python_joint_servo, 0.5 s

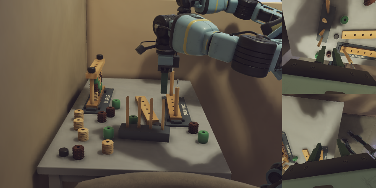R joints 138 3 -100 55 -70 93 -89, 605 -20 221, 0 1 -100, -65 -76 -1, 50. L joints -14 97 53 105 97 -97 48, 423 500 166, 0 -1 -100, 47 -88 1, 24. Torso joints 367. Base. Camera -85 1475 504, 50 -81 -31, -85 -53 3
right.servo_j([2.415, 0.055, -1.741, 0.957, -1.220, 1.629, -1.553])
right.gripper.move(0.050)
left.servo_j([-0.239, 1.685, 0.924, 1.836, 1.697, -1.697, 0.846])
left.gripper.move(0.024)
torso.move(0.367)
base.move(0.000, 0.000, 0.000)

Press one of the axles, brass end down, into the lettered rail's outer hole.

right.servo_j([2.415, 0.054, -1.741, 0.956, -1.220, 1.629, -1.553])
left.servo_j([-0.194, 1.590, 0.935, 1.838, 1.645, -1.777, 0.626])
